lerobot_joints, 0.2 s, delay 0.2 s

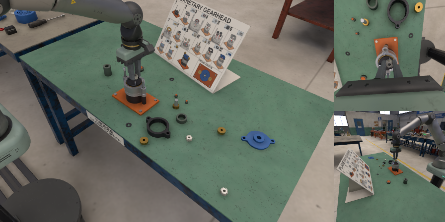R joints 61 34 46 95 -27 63 -97, 507 -249 963, 0 0 -100, -100 1 0, 18. Torso joints 469. Base. Camera 13 -798 1509, 55 44 -71, 64 -77 3
{"j1.pos": 61.0, "j2.pos": 33.7, "j3.pos": 45.9, "j4.pos": 95.2, "j5.pos": -26.6, "j6.pos": 62.8, "j7.pos": -96.7, "grip.pos": 16, "t1.pos": 469.5, "forward.pos": 0.0, "left.pos": 0.0, "turn_left.pos": 0.0}

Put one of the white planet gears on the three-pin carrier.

{"j1.pos": 60.6, "j2.pos": 34.3, "j3.pos": 45.4, "j4.pos": 96.1, "j5.pos": -27.2, "j6.pos": 61.3, "j7.pos": -96.2, "grip.pos": 6, "t1.pos": 469.6, "forward.pos": 0.0, "left.pos": 0.1, "turn_left.pos": 0.0}
